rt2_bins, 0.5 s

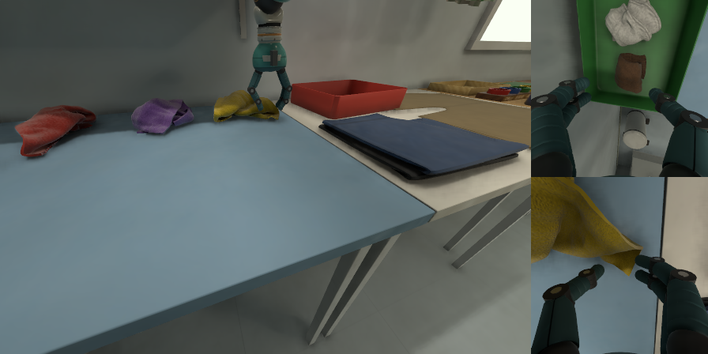R 700 -233 46, 3 -4 -100, -8 -100 3, 42, tips 0 -30 146, 12 29 147, -12 29 147. L 385 470 160, 8 21 -97, -1 -98 -21, 81, tips 0 50 145, 12 -48 147, -12 -48 147. Base. Head -20 35. Camera 182 -30 175, 77 -28 -58, -34 -94 0

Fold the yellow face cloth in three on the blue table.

0 129 129 128 126 130 117 171 128 128 128 128 128 128 128 128 128 128 128 128 128 128 128 91 128 128 128 128 128 128 128 128 128 128 128 128 128 128
